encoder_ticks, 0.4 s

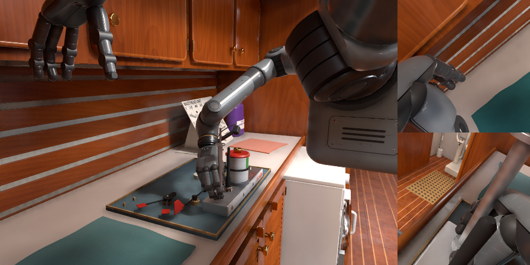R joints 81 61 -99 115 132 -44 -54, 379 -61 65, -30 -1 -95, -18 98 4, 23, tips 17 28 124, 25 67 125, 6 68 125, -13 40 59. L joints 61 139 -39 141 114 -53 35, 426 333 398, 1 0 -100, -100 0 -1, 96, tips 17 13 122, 29 -106 123, 6 -107 125, -18 -107 121. Torso joints 764. Base. Camera 47 630 390, 49 -85 -20, -87 -50 -1
2974,2741,923,3357,3551,1549,1429,23,17,28,124,25,67,125,6,68,125,-13,40,59,2737,3625,1606,3655,3347,1444,2444,96,17,13,122,29,-106,123,6,-107,125,-18,-107,121,764,0,0,2048

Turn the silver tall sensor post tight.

2999,2506,973,3183,3521,1141,1075,26,17,25,124,25,68,125,6,68,124,-13,40,59,2751,3625,1609,3652,3356,1429,2441,96,17,13,122,29,-106,123,6,-107,125,-18,-107,121,758,0,0,2048
